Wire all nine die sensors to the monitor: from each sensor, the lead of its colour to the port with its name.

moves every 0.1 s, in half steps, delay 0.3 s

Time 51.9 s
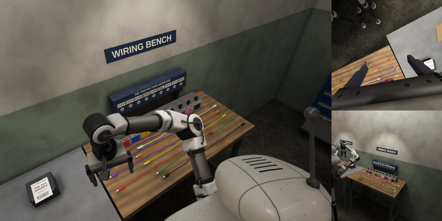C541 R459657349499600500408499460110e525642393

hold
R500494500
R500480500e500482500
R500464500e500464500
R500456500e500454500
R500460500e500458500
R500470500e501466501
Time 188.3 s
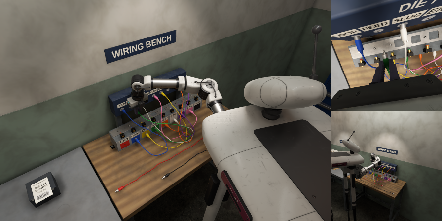C541 R461703485489598514580500560014e557654473

R477504531
R471504537
R474502534
R480500526
R483500520
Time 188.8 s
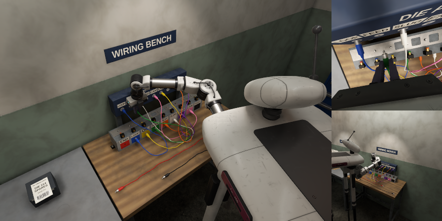C541 R459703488490598514580500560014e554656472

R483500518
R485500519
R488500522
R485500525
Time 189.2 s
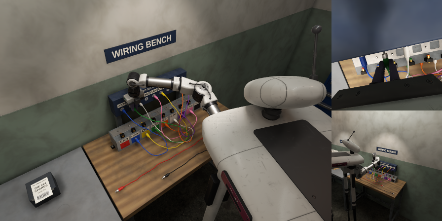C541 R454704494490598514580500560014e549657471

R485500525
hold
R495500512
R501500504
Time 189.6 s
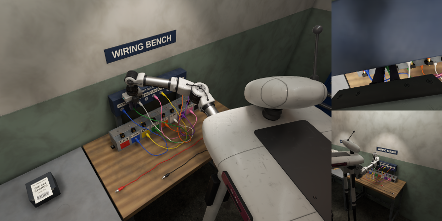C541 R452704496491599512580500560014e544659470

R501500501
hold
hold
R500500503501502501511
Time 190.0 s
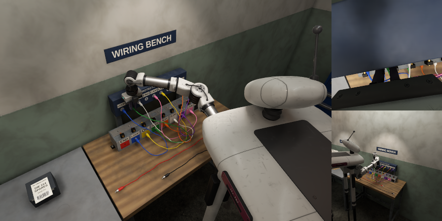C541 R452704496490599513580500560014e545658470

hold
hold
R503500503503500500500
hold
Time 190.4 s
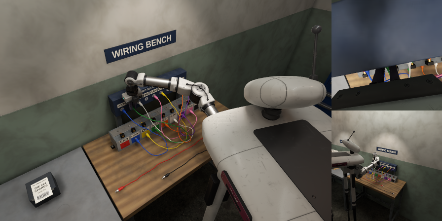C541 R452704496490599513580500560014e545658470

hold
R500496497
R505484490
R508470474
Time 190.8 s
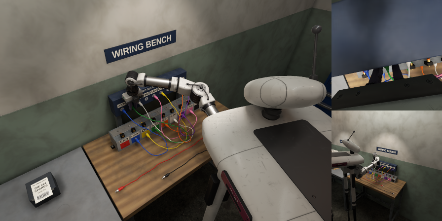C541 R452704497490598514580500560025e546658470

R510466437500492500500
R510474397500482500500
R505500374500462500500e519496507
R499524367499444499500
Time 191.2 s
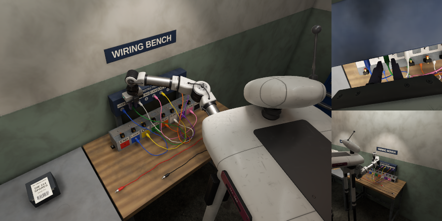C541 R453700493489598515580500560025e547656470

R494544365499432499500
R492550365497430500500
R492554365497430500500
R490554366497430500500
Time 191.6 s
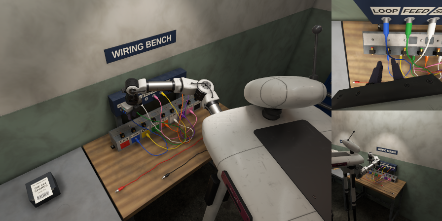C541 R454701467486598511559499581025e551654471

R491556368500430500500
R493556369500430500500
R493558369499430499500
R491560371497430500500
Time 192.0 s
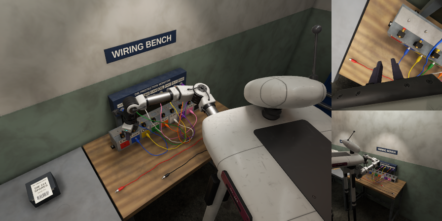C541 R451712440482598502512500599025e547660471

R490566375499434501500
R490572385500442500500
R489574407500460500500
R491570433497478500500
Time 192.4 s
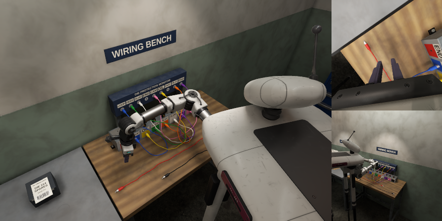C541 R450724413484598494463500593025e535667467

R493552463
R497530484
R497512497
hold
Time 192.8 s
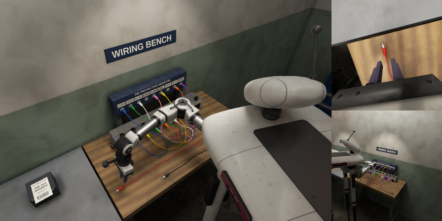C541 R447739395486598489440500580025e524676461

hold
hold
R490518495
R481536490
R482546489
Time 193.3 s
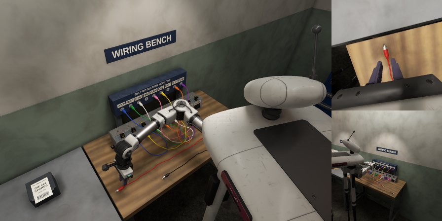C541 R447742394486598489441500580025e522678460

R486540494
R493530495
R496520498
R499512499
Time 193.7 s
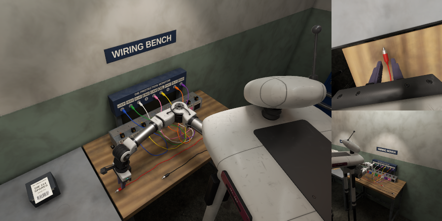C541 R444748393486598489441501580025e520681458

R499506499
R500502500
hold
R500502500500500500476
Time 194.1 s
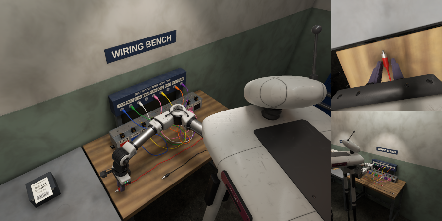C541 R443753392486598489441500580025e519684457

hold
hold
hold
hold
hold
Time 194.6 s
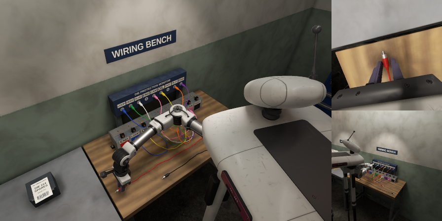C541 R443753392486598489441500580019e519684457

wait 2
R503480503
R507458510500504500500
R515432529500522500500
R526420547501544499500
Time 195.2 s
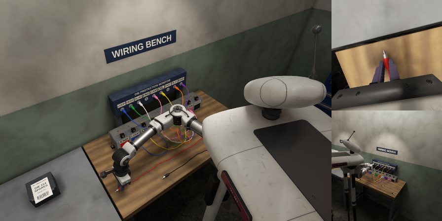C541 R443753392486598489441500580014e519684457

R532426560501560499500e549452534
R535442566501568499500e551460532
R534456571500572500500
R536462576500572500500
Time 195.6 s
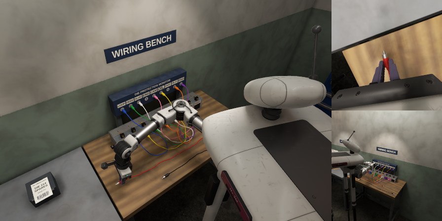C541 R446741397484598492454500589014e524677461

R537468577501572499500
R537476580501572499500
R531494582501572499500
R524514581499572499500
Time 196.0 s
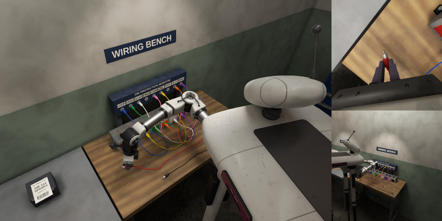C541 R453730412482598500502500600014e535669467

R508542566499574499500
R489566550500570500500
R469572549503550500500
R459562553500530500500
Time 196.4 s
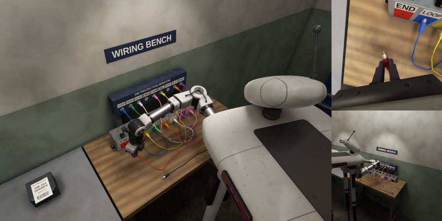C541 R460729428485598509551500586014e545664472

R467540544500514500500
R480518526
R491504511
hold
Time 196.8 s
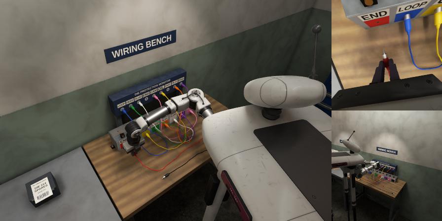C541 R455742440490599513579500561014e541670471

hold
hold
R488500514
R474500528
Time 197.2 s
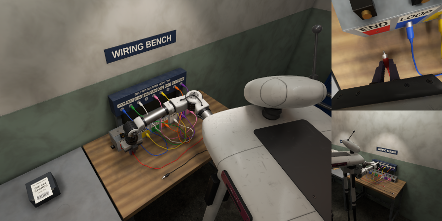C541 R453744443490598514581500559014e540671471

R470502535
R473502533501500501500
R479500527
R483500520
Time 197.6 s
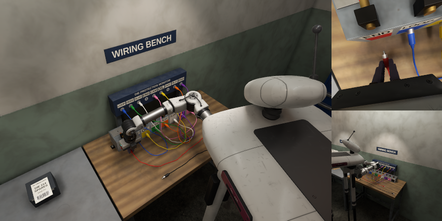C541 R449745448490599514580500559014e538672470

R486500518
R485500519
R483500520
R482498525
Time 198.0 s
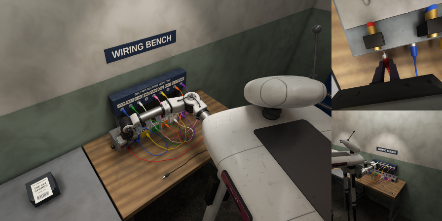C541 R445745452490598514581500559014e537673470

R482500525
hold
R494500508
R501500501
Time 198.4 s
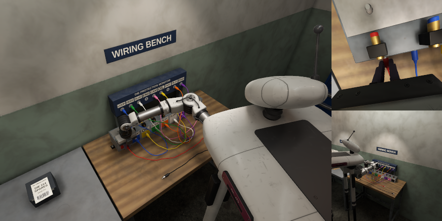C541 R443745454491599513580499559014e535674469

R501498499
hold
hold
R500498500500500500511
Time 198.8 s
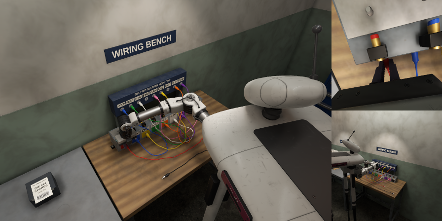C541 R443745455490598514580500559014e535674469

hold
hold
hold
R504492496
R509476489
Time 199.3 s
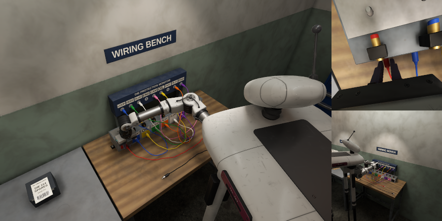C541 R443745455490598514580500559025e536674469

R523452471500502500500
R541432447500506500500
R558428424500512500500
R571438409500522500500
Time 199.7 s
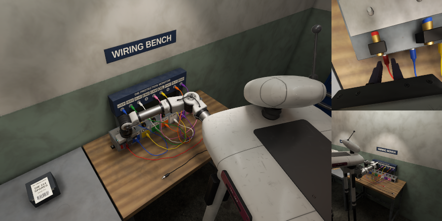C541 R445741453489598514580500559025e536672469

R589456420501530499500
R612472448500538497500e553466514
R627486485499540499500
R634494517499542499500
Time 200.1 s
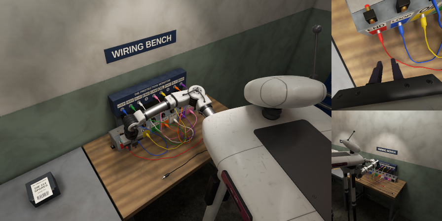C541 R457728437490598516587501550025e541662470

R632500540499542499500e616516536
R629504551499542499500e627530534
R627508561499542499500e633520520
R625506565499544499500e641502505
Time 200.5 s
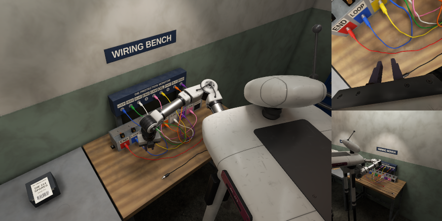C541 R483725435495598518597500524025e557656474

R622508567499544499500e645504493
R620510570499542499500
R619510573499542499500
R617510573499542499500
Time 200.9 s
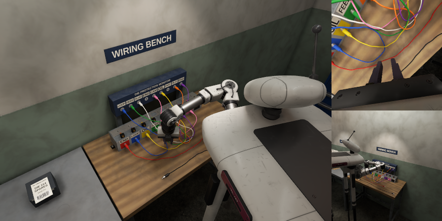C541 R509726447500598518600501494025e584659478

R617512573501542499500
R615514574501540499500e621516440
R615516574500540500500
R615518574500542500500
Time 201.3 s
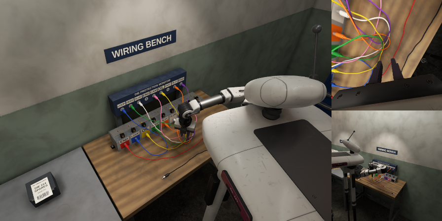C541 R533728462506599516593500465025e615661472

R612522574501538499500
R611526572500530497500
R601534568499522499500
R583540557500512500500
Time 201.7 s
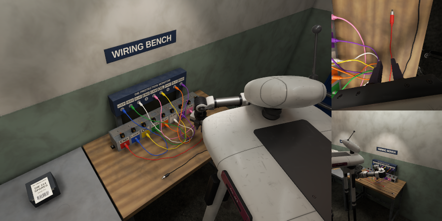C541 R557732478510599514579501439025e638664458

R556536538
R529526520
R508516506
hold
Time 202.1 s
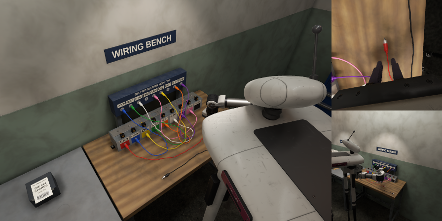C541 R577739490512599512570500429025e651668447

hold
R500500500
hold
R504510504500504500500
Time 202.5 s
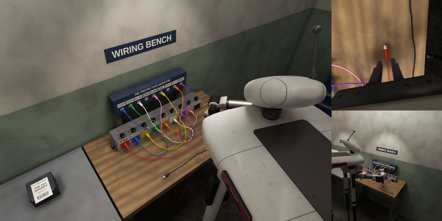C541 R579742492512599512570500429025e652670445

R511528512500512500500
R513540515500514500500
R511542512500510500500
R507536507
R504526504
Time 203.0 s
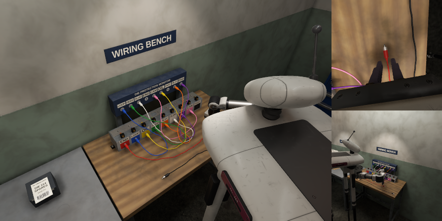C541 R580744493513599512568500427025e652672446

R501516501
R500508500
R501504501500500500476
R501502501
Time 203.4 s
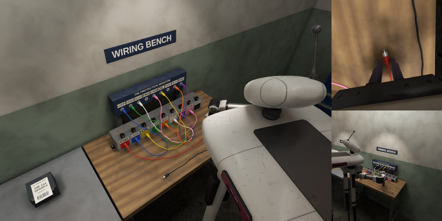C541 R582752495513599511565500424025e652675447

R500502500
hold
hold
hold
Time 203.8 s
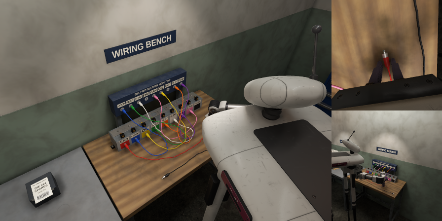C541 R582753495513599511565500424025e652676447

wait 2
R499484499
R497462500e502488496
R491430505500492500500
R479410513500484500500
